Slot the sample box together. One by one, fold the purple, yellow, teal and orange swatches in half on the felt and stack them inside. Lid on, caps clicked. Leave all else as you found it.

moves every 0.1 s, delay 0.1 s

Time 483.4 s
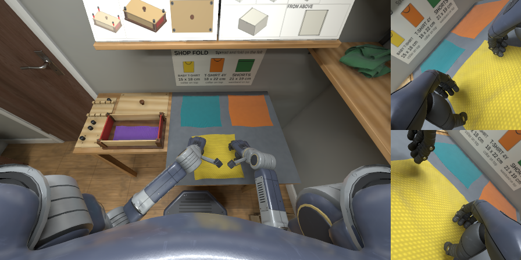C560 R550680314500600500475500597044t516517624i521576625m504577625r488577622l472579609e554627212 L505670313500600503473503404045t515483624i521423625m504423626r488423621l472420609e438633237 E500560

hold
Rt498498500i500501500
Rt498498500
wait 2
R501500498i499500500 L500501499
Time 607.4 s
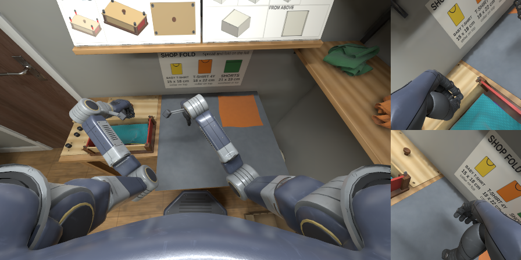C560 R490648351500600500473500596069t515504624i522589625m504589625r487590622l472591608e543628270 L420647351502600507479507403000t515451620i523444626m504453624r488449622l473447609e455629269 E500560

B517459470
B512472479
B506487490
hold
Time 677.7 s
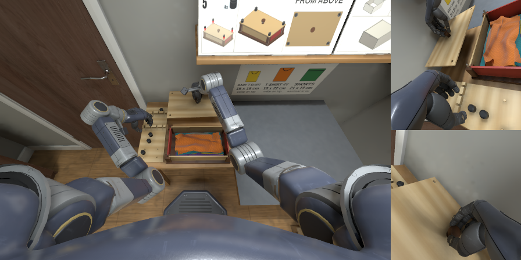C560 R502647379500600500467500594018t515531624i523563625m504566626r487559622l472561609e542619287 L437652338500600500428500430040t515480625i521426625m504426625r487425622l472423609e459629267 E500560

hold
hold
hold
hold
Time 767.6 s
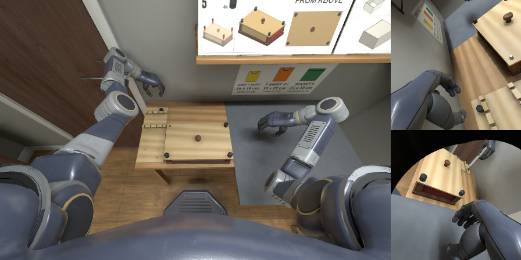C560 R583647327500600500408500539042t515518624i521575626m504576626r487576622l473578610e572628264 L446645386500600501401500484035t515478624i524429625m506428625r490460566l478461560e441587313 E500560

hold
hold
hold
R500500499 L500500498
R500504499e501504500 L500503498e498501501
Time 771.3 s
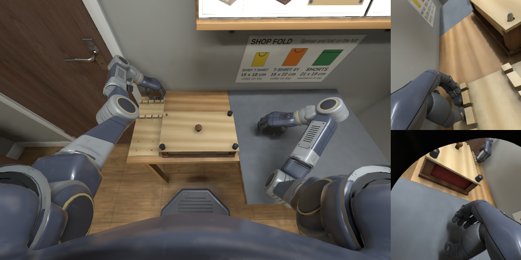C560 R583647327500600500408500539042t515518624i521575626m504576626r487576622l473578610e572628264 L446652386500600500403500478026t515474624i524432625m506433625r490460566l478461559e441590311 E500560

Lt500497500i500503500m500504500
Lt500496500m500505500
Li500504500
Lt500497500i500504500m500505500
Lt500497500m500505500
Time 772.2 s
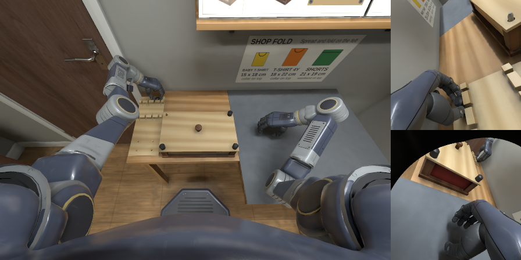C560 R583647327500600500408500539042t515518624i521575626m504576626r487576622l473578610e572628264 L446652386500600500403500478017t515471624i524438625m506439626r490460566l478461559e441590312 E500560

Lt502483495i499505498m500509497r500500497l501499498
Lt502478493i498508497m500511496l501499497
Lt501487496i499506498m500508497r500500497
Lr500500497l501500498
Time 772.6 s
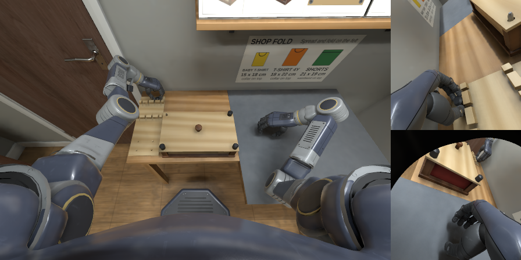C560 R583647327500600500408500539042t515518624i521575626m504576626r487576622l473578610e572628264 L446652386500600500403500478014t515468624i524438625m506440625r490460564l479461558e441590311 E500560

Lr500500497l500500498
Lr500500497l500500498
hold
Lr500500497l500499498
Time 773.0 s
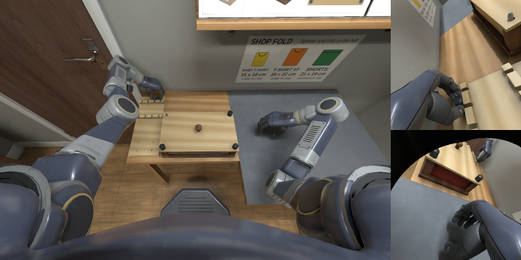C560 R583647327500600500408500539042t515518624i521575626m504576626r487576622l473578610e572628264 L446652386500600500403500478014t515468624i524439625m507440625r490460560l479460554e441590311 E500560

hold
L500494498
L500487497r500499498l500499498
L500480497
R500499499 L500476497
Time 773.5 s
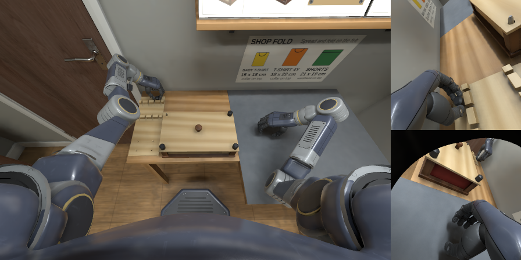C560 R583647327500600500408500539042t515518624i521575626m504576626r487576622l473578610e572628264 L446650385500600500403500478014t515468624i524439625m507440625r490460558l478459553e442590311 E500560

L502474495r499499499
L503475492
L504476490t501487496r500498499
L505476489t501485495i498507497m499509496
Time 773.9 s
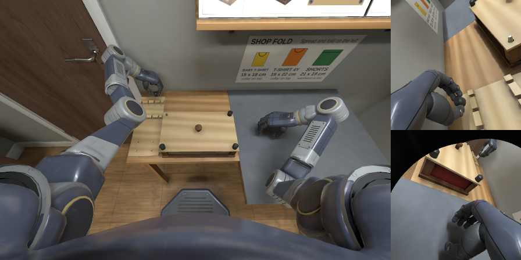C560 R583647327500600500408500539042t515518624i521575626m504576626r487576622l473578610e572628264 L447639384500600500403500478014t515468624i524439625m507440625r490459556l478459551e447592311 E500560

L506478488t501487497i499506498m499508497
L506481488499499500500t501488497
L505485487499496500500t501486496m500508496r499499500
L506488486500493500500t501487496m500507497
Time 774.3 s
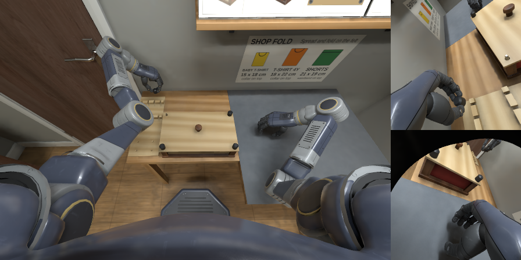C560 R583647327500600500408500539042t515518624i521575626m504576626r487576622l473578610e572628264 L449630379500600500403500477014t515468624i524439625m506441625r490457556l478459551e452594309 E500560

L506491485500491500500t501486496
L506493485500490500500t502484495i498507498m499508496
L507494485500490500500t502482494m499509496
L507495485499490500500i498508497m499510495
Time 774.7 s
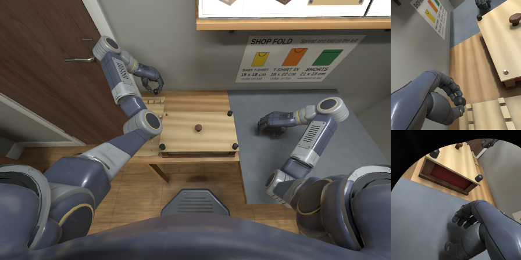C560 R583647327500600500408500539042t515518624i521575626m504576626r487576622l473578610e572628264 L452626373499600500406500465014t515468624i524439625m506441625r490457556l478459551e459600305 E500560

L507496484499491499500t502482494
L507497484500491499500m500509496e515510488
L508498483500490500500e516511486
L508499481500490501500e514512484
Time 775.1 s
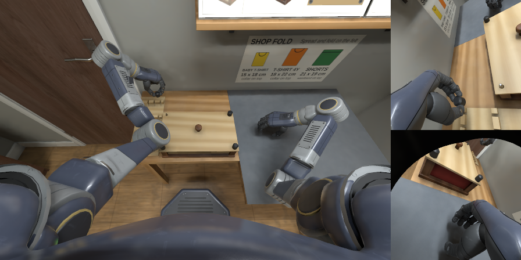C560 R583647327500600500408500539042t515518624i521575626m504576626r487576622l473578610e572628264 L455624367500600500413500451013t515468624i524439625m505441625r490457556l478459551e465605299 E500560

L509501479500491500500
L510503479500491500500
L510504479499490500500
L510505478499490500500
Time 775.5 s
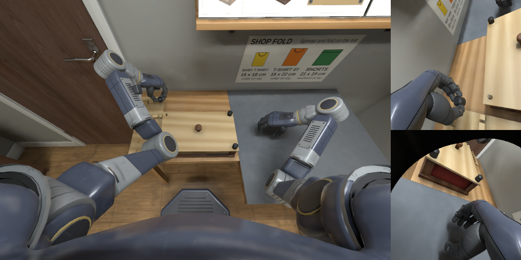C560 R583647327500600500408500539042t515518624i521575626m504576626r487576622l473578610e572628264 L459624359500600500421500439013t516468624i524439625m506441625r490457556l478459551e471612291 E500560

L510505478500490500500
L510504479500491500500
L508503482500493500500t501482494
L505502487500495500500
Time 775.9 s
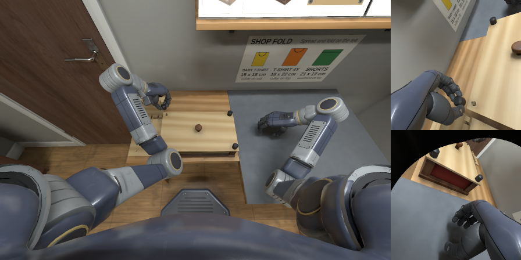C560 R583647327500600500408500539042t515518624i521575626m504576626r487576622l473578610e572628264 L464626350499600500431500428013t516468624i524439625m506441625r490457556l478459551e474618280 E500560

L502501493499497499500t500485495i499507498m500508497
Lt500488496i499505498m500506497
L499499499500500500500
Lm500507497
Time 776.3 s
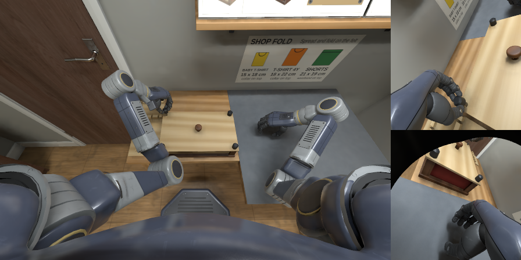C560 R583647327500600500408500539042t515518624i521575626m504576626r487576622l473578610e572628264 L465627346500600499435499424013t515468624i524439625m506441625r490457556l478459551e475621276 E500560

Li499505499
L500500499
L499501500
L499502500501500501500
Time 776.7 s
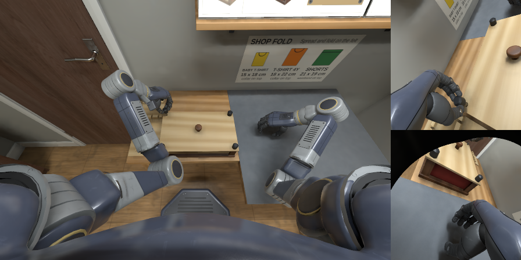C560 R583647327500600500408500539042t515518624i521575626m504576626r487576622l473578610e572628264 L465627346500600500435499424014t515468624i524439625m506440625r490457556l478459551e475621276 E500560

L499503499501500502500
L500502499
L499502500500500501500
L499503500501500501500
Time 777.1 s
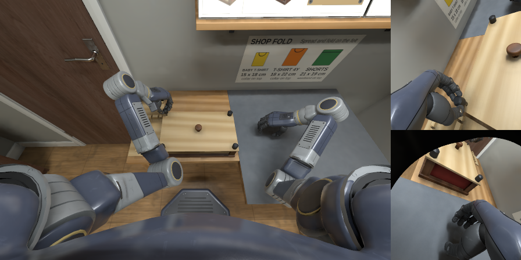C560 R583647327500600500408500539042t515518624i521575626m504576626r487576622l473578610e572628264 L465628346498600500435499424014t515468624i524439625m506440625r490457556l478459551e475621275 E500560

L499503499501500501500
L499503499500500501500e503500498
L500502499500500501500
L500502500
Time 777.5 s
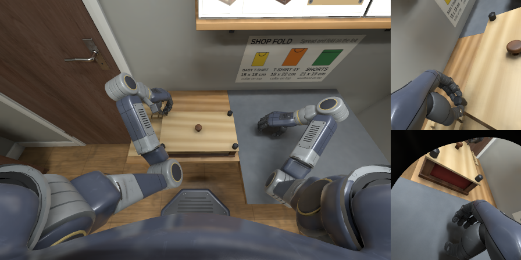C560 R583647327500600500408500539042t515518624i521575626m504576626r487576622l473578610e572628264 L465630347496600501435498424014t515468624i524439625m506440625r490457556l478459551e475622273 E500560

L499503500
L499504499
L499503499
L499503499
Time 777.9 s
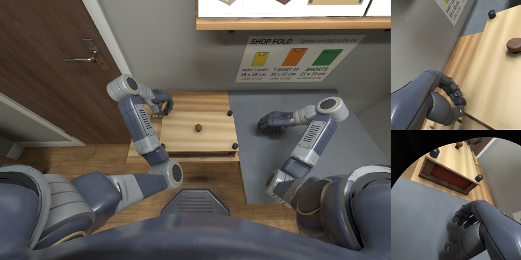C560 R583647327500600500408500539042t515518624i521575626m504576626r487576622l473578610e572628264 L465631347496600501435498424014t515468624i524439625m506440625r490457556l478459551e475622273 E500560

L499504499
L499503499
L499502499
hold
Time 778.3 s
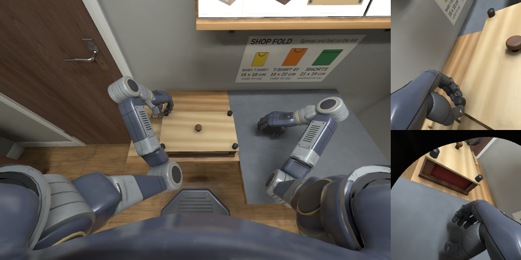C560 R583647327500600500408500539042t515518624i521575626m504576626r487576622l473578610e572628264 L465633347496600501435498424014t515468624i524439625m506440625r490457556l478459551e474623272 E500560

L499501499
L499502499
L499503499
L499503499t500487496i499506498
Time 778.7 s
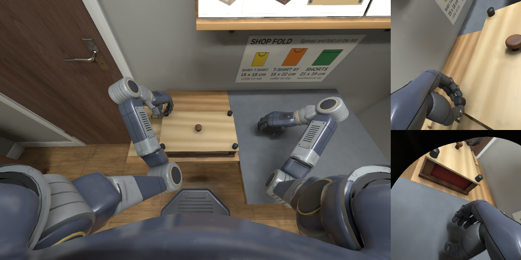C560 R583647327500600500408500539042t515518624i521575626m504576626r487576622l473578610e572628264 L465633347496600501435498424014t515468624i524439625m506440625r490457556l478459551e474623271 E500560

L499505500t501485496i499507498m500508497
L499506500t501483494i499508497m500509496
L499506499t501482494
L499506499
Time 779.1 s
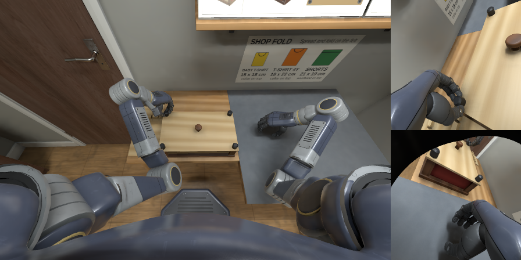C560 R583647328500600500408500539042t515518624i521575626m504576626r487576622l473578610e572628265 L465634347496600501435498424013t515468624i524440625m506441625r490457556l478459551e473623271 E500560

L499507499
hold
hold
L499506499
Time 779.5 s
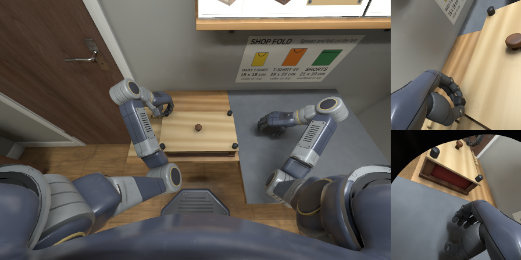C560 R583647328500600500408500539042t515518624i521575626m504576626r487576622l473578610e572628265 L465634347496600502435499424013t515469624i524440624m507441624r490457556l478459551e473624271 E500560

L499504499
L499503499
L499501499
L499500499
L499498499
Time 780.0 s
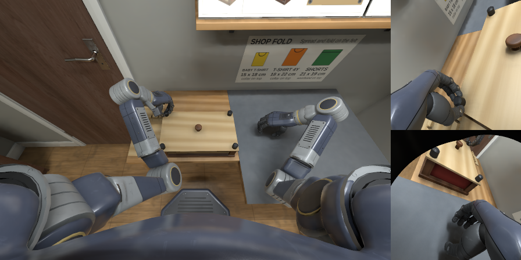C560 R583647328500600500408500539042t515518624i521575626m504576626r487576622l473578610e572628265 L465634347496600501435498424013t515469624i524440624m507441625r490457556l478459551e474623271 E500560

L499497499
Lt501484495i498506498m499508497
Lt501482494i498507498
Lt501481494m499509496
hold
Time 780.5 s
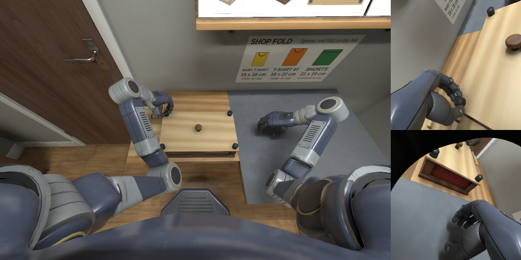C560 R583647327500600500408500539042t515518624i521575626m504576626r487576622l473578610e572628264 L465634347496600501435498424013t515468624i524439625m506441625r490457556l478459551e474623271 E500560

hold
Lt501491497i499504499m500505498
Lt500501500i500501500m500501500
L499498500t500502500i500499500m500498500
Lt500502500i500497500m500497500
Lt500503500i500496500m500496500
Lt500507500i500491500m500490500r500501502l500501501
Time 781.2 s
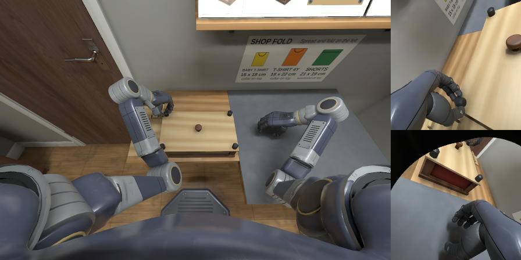C560 R583647327500600500408500539042t515518624i521575626m504576626r487576622l473578610e572628264 L465633347496600501435498424018t515471624i524437625m506439625r490457556l478459551e474623271 E500560

Lt500508500m500490500r500502505l500501504
Lt500505500r500501504l500501503
Lr500502506l501501505
Lr500501505l501500503
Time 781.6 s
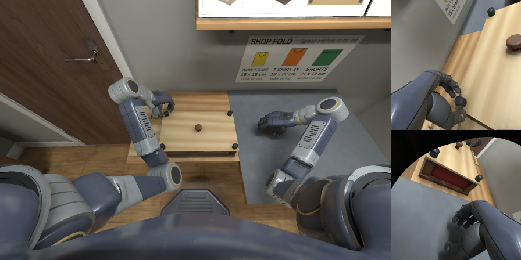C560 R583647327500600500408500539042t515518624i521575626m504576626r487576622l473578610e572628264 L465633347496600501435498424034t515478624i524429625m506429625r490458560l478460554e474623271 E500560

Ll500500503
Ll500500502
Lr500500502
hold
Ll501500501
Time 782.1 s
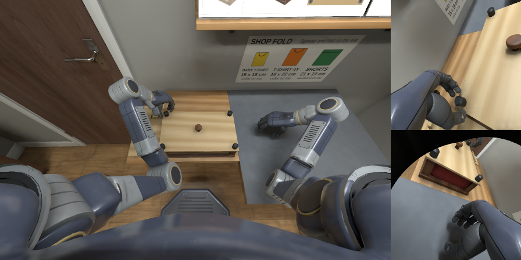C560 R583647327500600500408500539042t515518624i521575626m504576626r487576622l473578610e572628264 L465633347496600501435498424035t515478624i524428625m506428625r490460566l478460559e474623271 E500560

hold
Ll501501501
hold
L499499500
hold
L499500499
hold
L499499499t500504500i500495500m500496500
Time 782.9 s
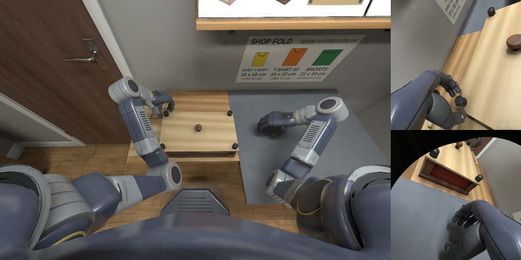C560 R583647327500600500408500539042t515518624i521575626m504576626r487576622l473578610e572628264 L465633347496600501435498424035t515478624i524428625m506428625r490460566l479461560e474623272 E500560

L499494499t500506500i500494500m500494500
L499489499501500500500t500504500i500496500m500496500
L497485498t500510500i500491500m500490500
L495482496t500504500i500497500m500497500
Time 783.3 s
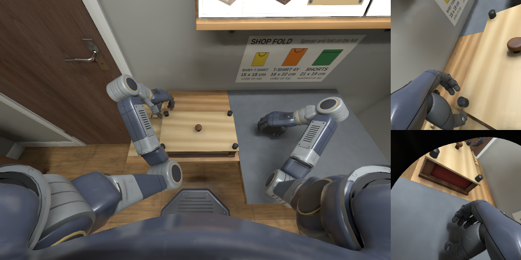C560 R583647327500600500408500539042t515518624i521575626m504576626r487576622l473578610e572628264 L465630347496600502435498424045t515483624i524423625m506423625r490460566l479461560e474622273 E500560

L491483493500501500500t500511500i500490500m500490500
L486487490500502499500t500502500i500498500m500498500
L483489488500502499500t500510500i500490500m500490500e499495510
L482490488500502499500t500503500i500497500m500497500e495497510
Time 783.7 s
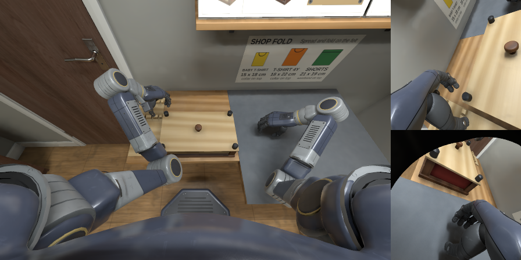C560 R583647327500600500408500539042t515518624i521575626m504576626r487576622l473578610e572628264 L460624344496600502433499425062t515491624i524415625m506415626r490460566l479461560e474620277 E500560

L484490490t500510500i500490500m500490500e477506506
L487492492500501500500e458514500
L488494493e446516496
L489496491499502499500t500505500i500496500m500496500e442513493
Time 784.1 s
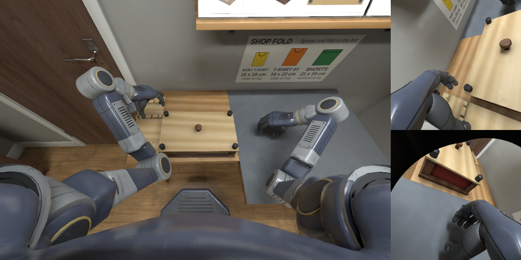C560 R583647327500600500408500539042t515518624i521575626m504576626r487576622l473578610e572628264 L454620340496600502432499427081t515501624i524405625m506405626r490460566l479461560e464623279 E500560

L487494488499502498500e444507492
L484492487499502498500t500505500i500495500m500495500e447502492
L482491486499502498500e452499493
L483491487499502498500t501503500i500497500m500496500e460497493
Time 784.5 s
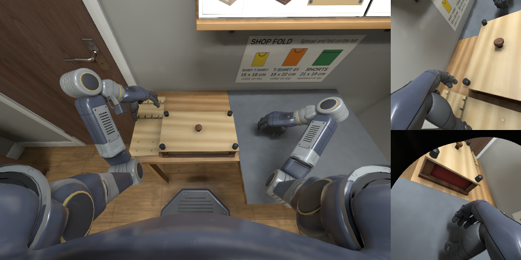C560 R583647327500600500408500539042t515518624i521575626m504576626r487576622l473578610e572628264 L449617336498600501430499429091t514507624i524400625m506401626r490460566l479461560e440626276 E500560

L487493490500502499500e471496495
L491495494e482497496
Le492498499
L499499498
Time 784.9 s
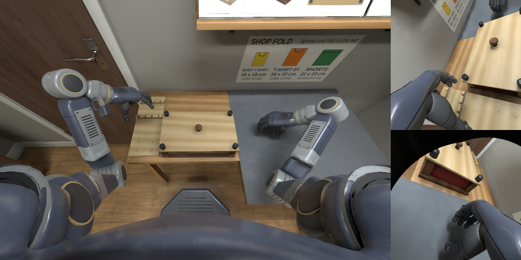C560 R584647327500600500408500539042t515518624i521575626m504576626r487576622l473578610e572628264 L444614332500600501428500430095t515508624i524398625m506398626r490460566l479461560e427625273 E500560

hold
L499499499
R500498499 L499498500
R500493499e500494500 L500494499e499493501
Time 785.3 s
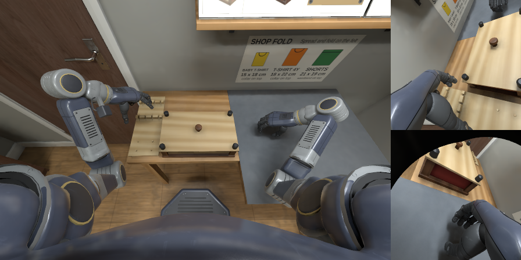C560 R583647327500600500408500539042t515518624i521575626m504576626r487576622l473578610e572628264 L444614332500600501428500430095t515508624i524398625m506398626r490460566l479461560e427625273 E500560

R500486499e500486500 L500486499e500486500
R500479499e500480500 L499479499500500500500e500479502
R499474499e501478502 L500474499e498476504
R499474499e501478502 L500475499e498477504
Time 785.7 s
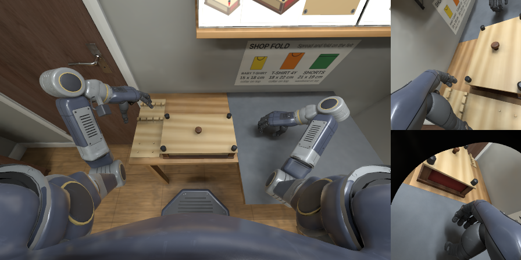C560 R584646327500600500408500539042t515518624i521575626m504576626r487576622l473578610e572629265 L443613332500600500428500430095t515508624i524398625m506398626r490460566l479461560e427626273 E500560

R500478499e501479500 L499479499e500479501
R500480499e500479500 L500480499e500480500
R500480499e500479500 L500479499e500479500
R500478499e500479500 L500478499e500479501
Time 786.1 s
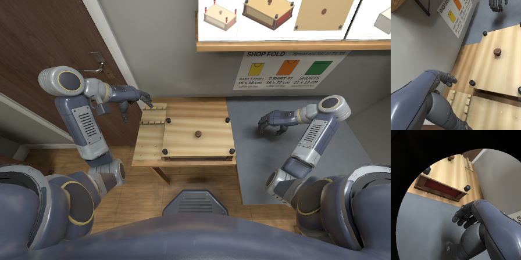C560 R583645327500600500408500539042t515518624i521575626m504576626r487576622l473578610e572629265 L444613332500600500428500430095t515508624i524398625m506398626r490460566l479461560e426625274 E500560

R500479499e500479500 L500479498e500479500
R500483499e499480499 L500483498e502481497
R499491499e498486498 L499491499e502487495
hold
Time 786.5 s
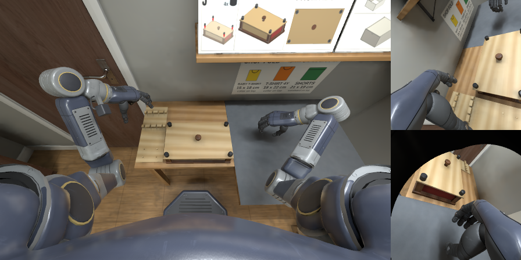C560 R584646327500600500408500539042t515518624i521575626m504576626r487576622l473578610e572629265 L444614332500600500428500430095t515508624i524398625m506398626r490460566l479461560e426626274 E500560

hold
hold
hold
R501498499i500501500r500501500l500501500 Lt500501500i500499500m500499500
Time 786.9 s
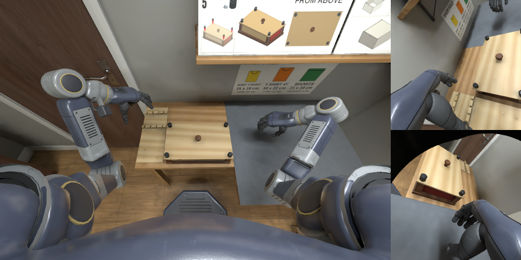C560 R583647327500600500408500539042t515518624i521575626m504576626r487576622l473578610e572628264 L443615332500600500428500430095t515508624i524398625m506398626r490460566l479461560e427625273 E500560

R502496497t500491500i500509500m500509500r500509500l500509500e505499498 L499499497t500504499i500496499m500496500
R502493495t500483500i500517500m500517500r500516500l500514499e510499494 L498499495
R503489493t500476500i500524500m500524500r501521500l500518496e515497491 L496499492e494500495
R505486491t500479499i499520499m500523499r500520500l500515494e519496489 L494499491e490500492
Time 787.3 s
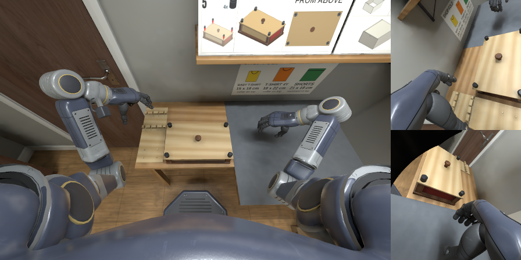C560 R584645326500600500408500539065t515507625i521587626m504587626r487587622l472589609e574628263 L443614331500600500428500430096t515512623i524395624m506395626r490460566l479461560e427625272 E500560

R506485490t500485498m500515499l500513494e521495489 L494500490e490500492
R505485490i500506498r500508500l500507496e520494489 L494500490e492500493
R505485491500500500500r500505500l499506497e519493490 L494499491e492500493
R505486491e518493491 L494499491e492499493
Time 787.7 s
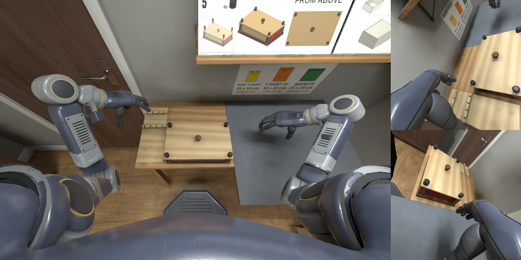C560 R587639322500600500408500539096t515489623i521604625m504606625r487605622l473601604e582626258 L440614327500600500428500430096t515512623i524394624m506394626r490460566l479461560e423626269 E500560

R504489492e514494493 L495500492e494500494
R503492494e510495495 L496500494e496500496
R501495497 Le497499498
hold
